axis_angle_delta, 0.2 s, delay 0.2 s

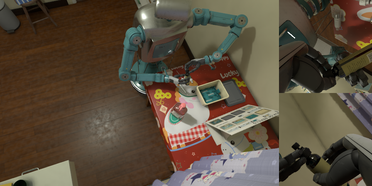R 409 72 855, 11 99 6, 88 -12 46, 30, tips 16 24 125, 21 68 126, 3 69 125. L 384 86 899, 40 -90 -15, 86 32 41, 18, tips 15 -31 124, 21 -64 125, 4 -64 125. Base. Camera 834 -537 2061, -34 17 -93, 39 92 3

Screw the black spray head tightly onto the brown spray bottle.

right position: 0.1 0.0 0.1; rotation: -0.44 -0.03 0.90 18.3; gripper: 1.5; thumb: 0.3 2.1 -0.6; index: -0.1 -1.5 -0.4; middle: 0.1 -0.5 -0.2
left position: 0.2 0.1 0.0; rotation: 0.44 0.00 -0.90 17.6; gripper: 0.3; thumb: 0.1 -1.5 -0.4; index: 0.0 0.9 -0.3; middle: 0.1 0.5 -0.2
base: 0.0 0.0 0.0
